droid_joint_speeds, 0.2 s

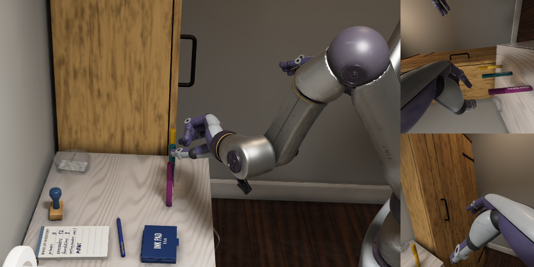R joints -52 26 141 61 -76 14, 435 -46 237, 75 38 -54, 64 -63 45, 106, tips 16 -12 136, 28 115 137, 5 116 138, -18 116 134. L joints 17 15 142 -46 -51 -63, 531 300 176, 87 16 -46, -30 92 -24, 12, tips 17 -27 137, 25 -75 138, 6 -37 99, -11 -31 88. Camera -150 1278 843, 48 -74 -47, -82 -57 6

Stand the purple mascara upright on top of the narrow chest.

[0.00, 0.00, 0.00, 0.00, 0.00, 0.00, 0.00, 0.000, 0.000, 0.000, 0.000, 0.000, 0.000, 0.000, 0.000, 0.000, 0.000, 0.000, 0.000, -0.18, -0.49, -0.21, -0.36, 0.99, 1.06, 0.89, 0.000, 0.000, 0.000, 0.000, 0.000, 0.000, 0.000, 0.000, 0.000, 0.000, 0.000, 0.000]
